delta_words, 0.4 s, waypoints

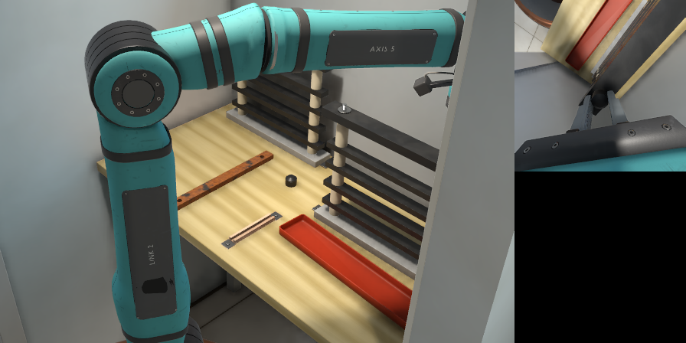R 359 646 972, 0 100 0, -6 0 100, 27. Camera 945, 0 57 82, 100 0 0

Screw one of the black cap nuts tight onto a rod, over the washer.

R left 1 tipaway 0 open 15
